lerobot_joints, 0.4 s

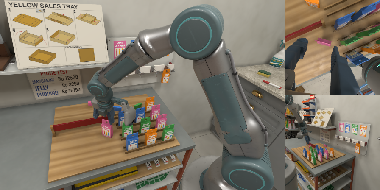R joints -34 29 106 -20 45 -83, 508 252 953, 16 -18 -97, -76 -65 0, 68. Torso joints 168. Base. Camera -40 434 1507, 69 -44 -57, -49 -87 7
{"j1.pos": -34.1, "j2.pos": 28.9, "j3.pos": 105.6, "j4.pos": -19.6, "j5.pos": 45.2, "j6.pos": -82.7, "grip.pos": 76, "t1.pos": 167.8, "forward.pos": 0.0, "left.pos": 0.0, "turn_left.pos": 0.0}

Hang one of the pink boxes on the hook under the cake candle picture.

{"j1.pos": -34.1, "j2.pos": 31.8, "j3.pos": 106.3, "j4.pos": -21.0, "j5.pos": 41.8, "j6.pos": -81.0, "grip.pos": 76, "t1.pos": 167.8, "forward.pos": 0.0, "left.pos": 0.0, "turn_left.pos": 0.0}
